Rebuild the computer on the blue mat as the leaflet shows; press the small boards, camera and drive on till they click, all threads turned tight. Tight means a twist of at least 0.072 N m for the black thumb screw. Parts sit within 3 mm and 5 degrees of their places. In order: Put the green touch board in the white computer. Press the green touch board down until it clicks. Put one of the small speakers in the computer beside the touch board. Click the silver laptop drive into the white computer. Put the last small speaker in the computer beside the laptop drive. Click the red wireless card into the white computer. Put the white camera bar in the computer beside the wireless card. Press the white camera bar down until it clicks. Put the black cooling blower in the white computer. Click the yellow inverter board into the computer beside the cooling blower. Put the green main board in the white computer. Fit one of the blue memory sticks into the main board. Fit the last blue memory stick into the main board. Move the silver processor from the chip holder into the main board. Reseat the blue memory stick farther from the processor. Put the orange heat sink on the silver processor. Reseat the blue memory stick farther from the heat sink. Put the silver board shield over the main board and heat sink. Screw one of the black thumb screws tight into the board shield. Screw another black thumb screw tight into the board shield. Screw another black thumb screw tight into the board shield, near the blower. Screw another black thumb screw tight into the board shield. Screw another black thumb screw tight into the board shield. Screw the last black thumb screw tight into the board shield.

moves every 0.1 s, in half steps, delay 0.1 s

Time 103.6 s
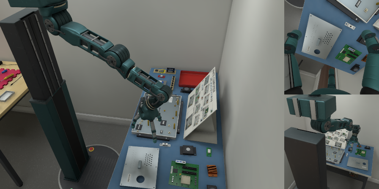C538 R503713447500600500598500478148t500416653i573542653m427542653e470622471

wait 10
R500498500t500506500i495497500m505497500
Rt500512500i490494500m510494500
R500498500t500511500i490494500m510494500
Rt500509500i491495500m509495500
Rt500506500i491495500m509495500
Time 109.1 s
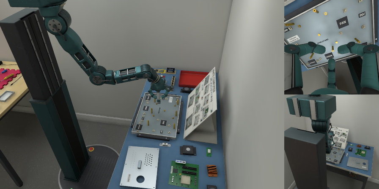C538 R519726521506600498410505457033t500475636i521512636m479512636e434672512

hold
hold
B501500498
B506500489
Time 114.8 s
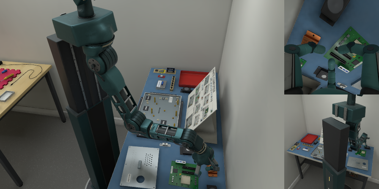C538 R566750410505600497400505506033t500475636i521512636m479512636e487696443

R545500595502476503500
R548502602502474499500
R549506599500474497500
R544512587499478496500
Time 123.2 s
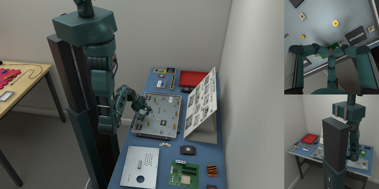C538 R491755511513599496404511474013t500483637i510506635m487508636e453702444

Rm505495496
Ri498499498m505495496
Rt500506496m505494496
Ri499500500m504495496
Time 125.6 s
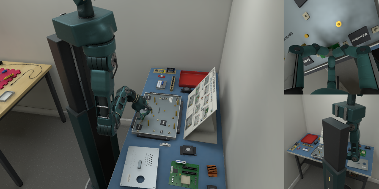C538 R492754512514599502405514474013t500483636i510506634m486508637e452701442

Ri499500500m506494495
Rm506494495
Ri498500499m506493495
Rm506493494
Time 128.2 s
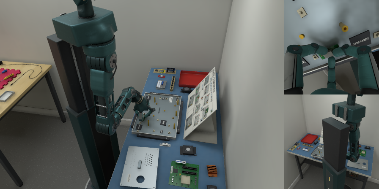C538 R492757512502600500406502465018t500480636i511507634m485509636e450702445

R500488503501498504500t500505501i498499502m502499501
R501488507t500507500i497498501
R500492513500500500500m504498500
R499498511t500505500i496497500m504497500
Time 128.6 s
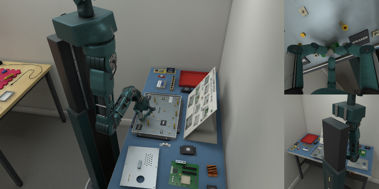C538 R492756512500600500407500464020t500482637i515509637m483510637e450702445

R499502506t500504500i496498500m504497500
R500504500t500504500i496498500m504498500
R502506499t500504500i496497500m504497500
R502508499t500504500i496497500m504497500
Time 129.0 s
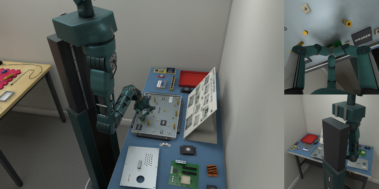C538 R492756514500600500407500464010t500487636i511506636m488507637e451702446

R500510500t500504500i496498500m504497500
R498514501t500505500i497498501m504497500
R500518500t500505500i497498501m504498500
R502524499m504498500
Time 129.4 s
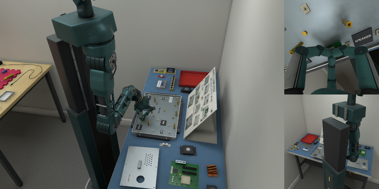C538 R492756514501600501407501464000t500492636i507504635m492505636e451702446

R502528499t500500499i500500501m501499499
R502532499t500503498i497498498m504497497
R502534499t500505497i494497497m507496495
Ri493496498m508495496
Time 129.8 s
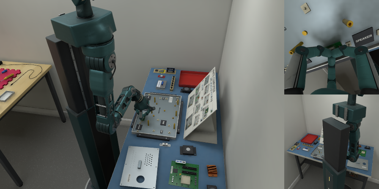C538 R492757514501600501407501464000t500493635i507504633m492505635e451702447

Ri493496498
R500522497
R500514497
R500508497
R500502497
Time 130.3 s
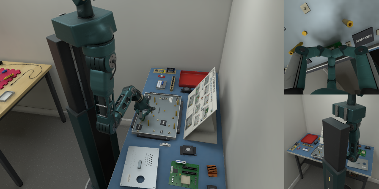C538 R492756514501600500407501464000t500493635i507504634m492505635e451702447

R500502497m508495495
hold
hold
R500490500
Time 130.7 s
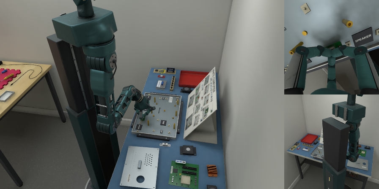C538 R492756514500600500407501464000t500493636i507504635m492505636e451702446

R500474500
R500458500t500506496
R499456498
R500470500
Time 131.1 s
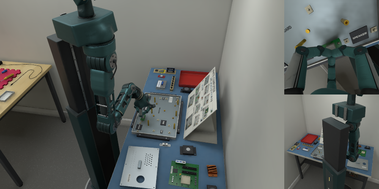C538 R492750514501600500407501464000t500493636i506504635m492505636e451702447

R500488500
hold
hold
Rt500503498i497498498m505497497
Rt500502499i499499499m503498498
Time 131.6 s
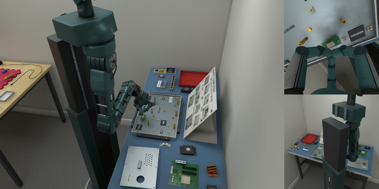C538 R492747514500600500407500464000t500493636i507504636m492505637e451702447

hold
Rt500501499
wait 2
R501520502
R501538502
R500540500498500501500
R499530498
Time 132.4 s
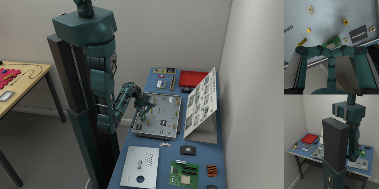C538 R492751514500600500407500464000t500492637i507504635m492504637e451702447

R500522500
R500516500t500502499
R500512500
R500516500
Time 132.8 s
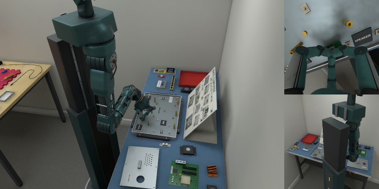C538 R492756514500600499407500464000t500492636i507504635m493504636e451702447

R500520500t500504498i495497498m505497497
R500524500t500506497i493496497m508496495
R502526499i493496497
R502530499
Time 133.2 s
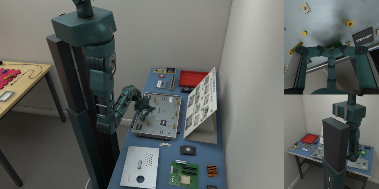C538 R492757514501600500407501464000t500493635i507504634m493504635e451702447

R500530497
R500530497
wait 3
R500520497
R500512497
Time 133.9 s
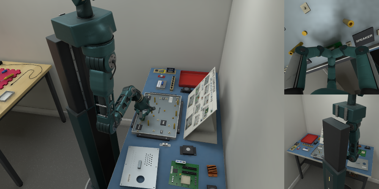C538 R492757514501600500407501464000t500493634i507504633m494504634e451702447

R498508497
R496506495
R495506497
R493508495
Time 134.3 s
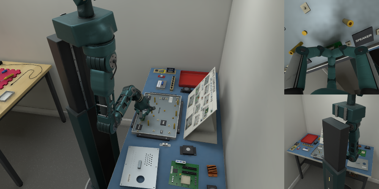C538 R492756514500600500407500464000t500493635i507504634m494504635e451702447

hold
R498504497
R499508498
R499512498
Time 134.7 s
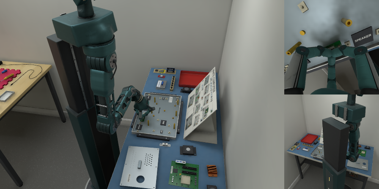C538 R492757514500600500407500464000t500493636i507504635m494504636e451702446

R500514500
R500500500500500500500
hold
hold
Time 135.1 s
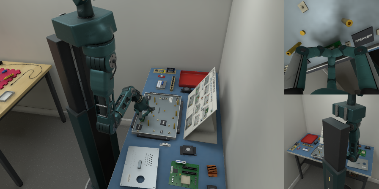C538 R492757514500600500407500464000t500493636i507504635m494504635e451702446

hold
hold
R500510500
R502518499t500504498i495497497m505497497
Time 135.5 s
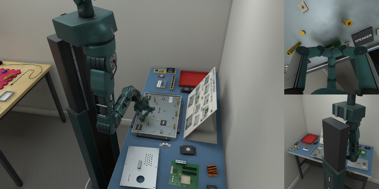C538 R492757514500600500407500464000t500493636i507504635m494504636e451702446

R502520499t500502499i497498499m503498498
R502522499t500504498i494497497m506497496
Rt500505498i493496496m507496496
hold
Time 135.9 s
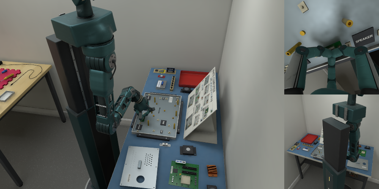C538 R492758514501600501407502464000t500493634i507504634m493504634e451702446

hold
R502510499
R502496499
R502478499
R503458500t500505497
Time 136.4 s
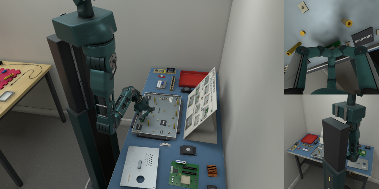C538 R492757514501600500407501464000t500493636i507504635m494504636e451702446

R500448500
R499452498
R499472498
R501490502
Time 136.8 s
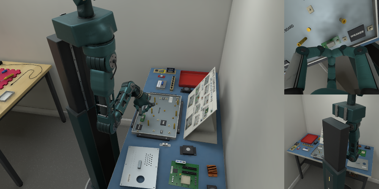C538 R492747514501600500407501464000t500493636i507504635m494504636e451702447

hold
hold
Rt500502499i498499499m502499499
Rt500501499i499499499m501499499
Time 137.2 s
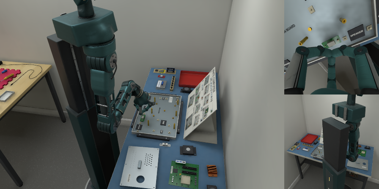C538 R492747514500600500407500464000t500493636i507504635m494504636e451702447

R499498498
hold
Rm502499498
hold
hold
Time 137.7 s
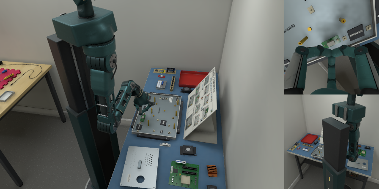C538 R492747514500600500407500464000t500492636i507504636m493504636e451702447

Rt500501500i499499500m501499500
Rt500492506i508504508m492505508
Rt500466519i532518520m468518519
Rt500442518i550529519m448530518
Rt500440510i555532509m445532508
Rt500460499i538522498
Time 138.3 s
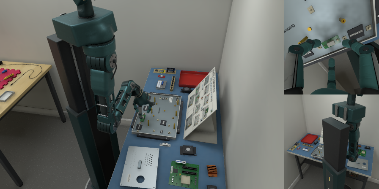C538 R492747514500600500407500464084t500450656i543525657m456525657e451702447

Rt500479496i521512495m480512495
Rt500490497i509505497
Rt500493499
Rt500499500
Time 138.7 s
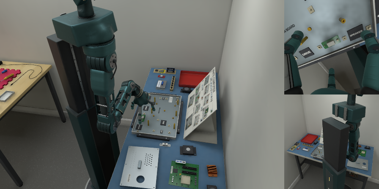C538 R492747514500600500407500464148t500418653i572542653m428542653e451702447

Rt500499500
hold
R503498498500502500500t500505499i496498500m504498500
R513488484501504502500t500512500i492495500m509495500
R528482468501508502500i490494500m511494500
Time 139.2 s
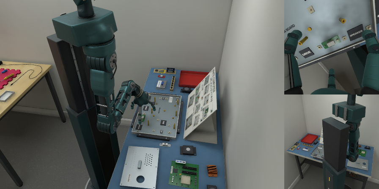C538 R492747514500600500406500465148t500418653i572542653m428542652e451702447

R543486448500514500500t500509500i490494500m510494500
R554492433500520500500t500506500i490494500m510494500
R564496420500522500500t500505500i490494500m511494500
R571498415499524498500t500505500i490494500m510494500
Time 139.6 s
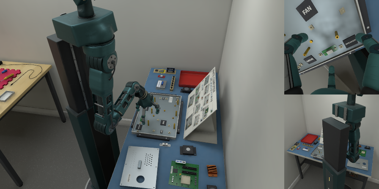C538 R500744504499600501404500473121t500431653i560534653m441534652e447702446

R572500411499524498500t500506500i490494500m510494500
R574500413499524498500t500507500i490494500m511494500
R574502413497524500500t500508500i490494500m511494500
R571504413497524500500t500508500i490494500m509495500
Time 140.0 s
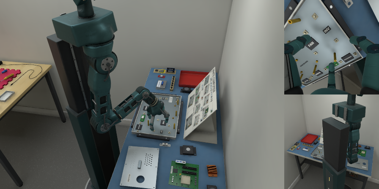C538 R515744486499600501400499490097t500438653i548528653m453527652e443702450

R572504411499524498500t500509500i496498500m504498500
R572504411499526498500t500509500i496498500m503498500
R571502410499526498500t500509500
R568504409497526500500t500501499i496498499m504498499
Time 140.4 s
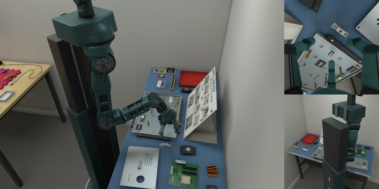C538 R529744468499600501400499508078t500449653i540523653m461523652e449703457

R568504409497528500500t500501500i499500500m501500500
R567504408497528500500t500501500i499500500
R563502406497528500500t500506499i495497499m504498499
R562502404496526498500t500503500i499500500m499500500
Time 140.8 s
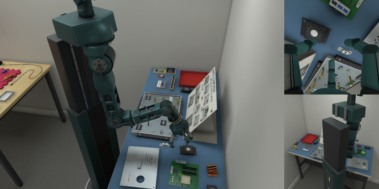C538 R543745450499600501404499527073t500452653i538522653m463521652e462703458

R558502403498526497500t500502500i498499500m502499500
R555504402499524498500t500501501i503501501m498501501
R554504401499522498500t500501500i502501500
R552502399497520500500
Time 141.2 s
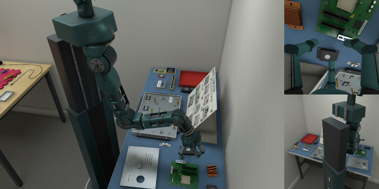C538 R555746430500600501410499544068t500456653i536521652m464521652e476700453

R550502399497518500500
R548504397500518500500
R545506400500516500500
R544506401499514498500
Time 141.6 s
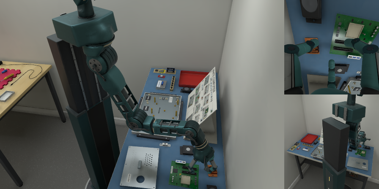C538 R565747409499600501417499556070t500457652i537522652m463521653e490694444

R538508413499512498500
R531512429499510498500
R519522454499508498500
R511526476
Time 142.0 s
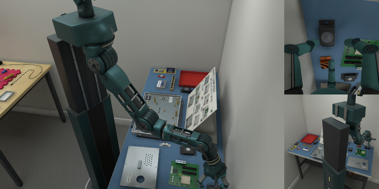C538 R573749390499600501422499563070t500457652i537522652m463521653e502685433

R504518492
hold
hold
hold
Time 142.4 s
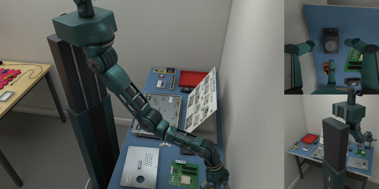C538 R574752387500600501423499564070t500457652i537522652m463521653e504682430

R502510499500496500500
R503520498497494500500
R503524498
R503520500500498500500t500503500i498499500m503498500
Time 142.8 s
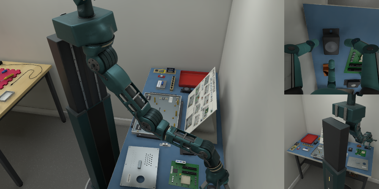C538 R574754387500600500422500563070t500457652i537522652m463521653e505681430

R500514500t500505500i496498500m505497500
R500510500t500505500
R500506500t500505500i496498500m505497500
Rt500505500i496498500m505497500
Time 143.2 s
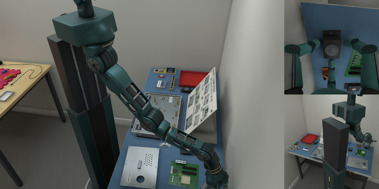C538 R574758387500600500421500562062t500461652i535520652m467519653e506680429

Rt500505500i496498500m505497500
Rt500505500i496498500m505497500
Rt500505500i496498500m505497500
Rt500505500i496498500m502499500
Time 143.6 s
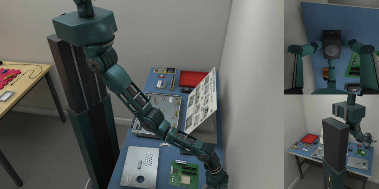C538 R575758387500600500421500562051t500466652i531518652m472516653e506680429

Rt500506498i492495498m508495497
Rt500519492i476486489m524486487
Rt500530485i463479477m537479475
Rt500533483i460477473m539477472
Ri460477473m533481477
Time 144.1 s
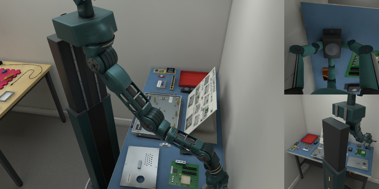C538 R575758387500600500421500562042t500470652i529517652m478513650e506680429

Rm533481478
R500498500
R498482501500504500500
R497468505500510500500
R496462514499526498500
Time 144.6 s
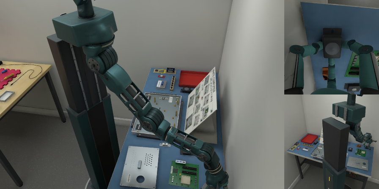C538 R574757387500600500422500563041t500471651i528516652m479512650e506681430

R490468523500542500500
R490472529500558500500
R488476533500568500500i461476473m532482479
R489478534500574500500i461476473m532482479
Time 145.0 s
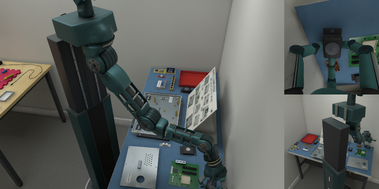C538 R573750391500600500442500581041t500471651i528516652m479512650e504684434

R489480537500578500500i461475473
R490482536500580500500i461475473
R492484535501580502500i461475473m532482479
R495486535501580502500i461475473m532482479
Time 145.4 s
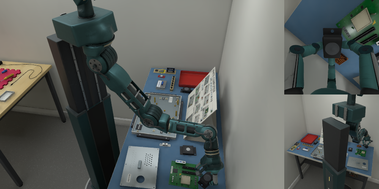C538 R570746398501600499492501600041t500471651i528516652m479512650e506684439

R496490534501580502500i461475473m532482479
R498494532502580499500i461475472m532483479
R500498528502580496500i461474472m532483479
R501502527502580493500i461474472m532483479
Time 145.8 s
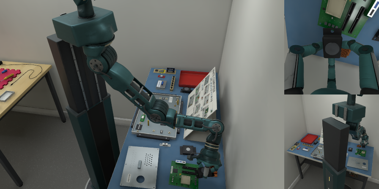C538 R570744405502600499547500588041t500471651i528516652m479512650e514677440

R503506526502580490500i462474473m532483480
R506510523504578489500i462474473m532483480
R507514522504578486500i461474472m532483480
R510514522504580486500i461474472m532483480
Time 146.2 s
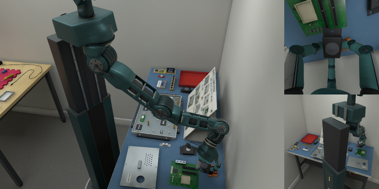C538 R570745411508600498587494550041t500471651i528516652m479512650e520671439

R510514522506578488500t501532483i461474472m532483480
R510510522508578488500t501532483i461474472m532483480
R507510522510580490500t501532483i461473472m532483480
R503506523511580494500t501532483i461473471m532483480
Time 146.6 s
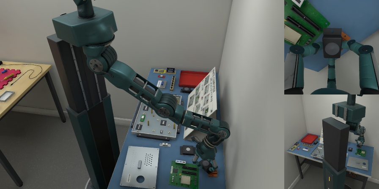C538 R573748415515599495599485496041t500471651i528516652m479512650e522667437

R502502524510580497500t501532483i461473471m531484480
R500500526512578498500t501532483i461473471m531484481
R496496527513578500500t501532483i461473471m531484481
R491490527512578503500t501532483i461473471m531484481
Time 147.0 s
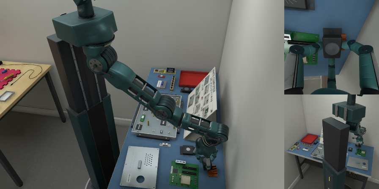C538 R573749420515599493580484443041t500471651i528516652m479512650e520669435

R488488527514578504500t501532483i461473471m531484481
R487486528513578507500t501532483i461473471m531484482
R484486528512580508500t501532483i461473471m531484482
R484488528509580508500t501532483i461472471m531484482
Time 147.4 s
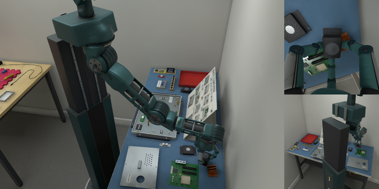C538 R571747426508600495538493408041t500471651i528516652m479512650e513677436

R484490528508580507500t501532483i461472471m531484482
R487494528507580505500t501532483i461472470m531484482
R487500528504578502500t501532483i461472470m530485482
R490504529502580499500t501532483i461472470m530485482
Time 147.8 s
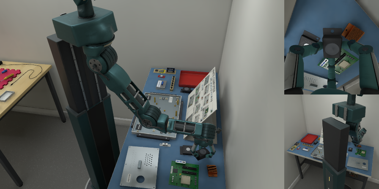C538 R568744432501600498483499402041t500471651i528516652m479512651e503686440

R490506529500580497500t501532483i461472470m530485482
R493508529500580497500t501532483i461472470m530485482
R491510527500576497500t501532483i461472470m530485482
R494510525502570496500t501532483i461472470m530485482
